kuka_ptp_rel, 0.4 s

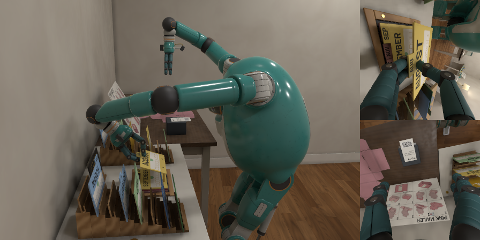R joints 107 95 -58 109 116 -110 -45, 386 -343 367, 1 0 -100, 0 100 0, 126, tips 0 -75 146, 12 74 147, -12 74 147. L joints 95 47 -88 58 -53 109 -141, 451 214 115, -71 -10 -70, -69 -10 71, 0, tips 0 0 141, 12 -13 149, -12 -13 149. Torso joints 451. Base. Camera 285 1313 576, 2 -96 -28, -100 -3 1

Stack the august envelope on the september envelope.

L: PTP_REL {A1 -0.84, A2 -0.47, A3 -0.01, A4 0.11, A5 -0.41, A6 -0.94, A7 0.00}
L: GRIP(0.4)
